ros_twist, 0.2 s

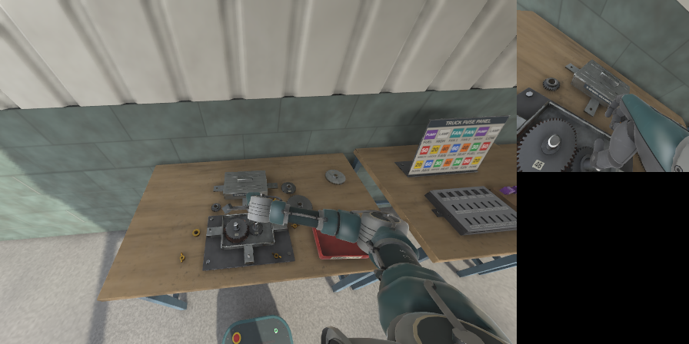R 515 -34 915, 2 8 -100, 100 -6 2, 28, tips 16 17 107, 16 77 108, 6 44 74, -10 40 66, -22 39 60. Base. Head -8 47. Camera 133 -15 1568, 67 -9 -73, -14 -99 0

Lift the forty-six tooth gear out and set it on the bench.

twist: {linear: {x: -0.124, y: 0.174, z: -0.013}, angular: {x: 0.00, y: 0.00, z: 0.00}}
gripper: {position: 0.028}
thumb: {thumb_x: 0.000, thumb_y: 0.000, thumb_z: 0.000}
index: {index_x: 0.000, index_y: 0.000, index_z: 0.000}
middle: {middle_x: 0.000, middle_y: 0.000, middle_z: 0.000}
ring: {ring_x: 0.000, ring_y: 0.000, ring_z: 0.000}
little: {little_x: 0.000, little_y: 0.000, little_z: 0.000}
cmd_vel: {linear: {x: 0.000, y: 0.000}, angular: {z: 0.00}}
head: {pan: 0.00, tilt: 0.00}
